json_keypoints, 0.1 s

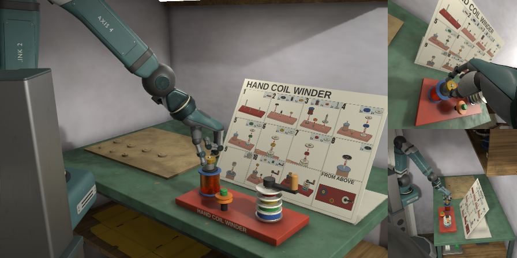R 236 -355 116, 1 1 -100, 38 -92 0, 4, tips 2 35 125, 27 63 125, 6 45 68. Base. Camera -767 -462 495, 95 13 -29, 13 -99 -4
{"arm": {"points": [233.7, -356.0, 236.1, 230.9, -343.8, 116.1, 240.1, -365.7, 116.0], "thumb": [2.4, 35.2, 124.8], "index": [27.2, 63.2, 125.2], "middle": [6.1, 44.7, 68.2]}, "base": [0.0, 0.0, 0.000]}

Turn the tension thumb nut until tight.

{"arm": {"points": [233.4, -357.0, 236.1, 231.3, -346.6, 116.2, 239.0, -365.1, 116.1], "thumb": [16.8, 46.7, 120.3], "index": [19.6, 54.7, 121.7], "middle": [6.1, 44.7, 68.7]}, "base": [0.2, 0.0, 0.000]}
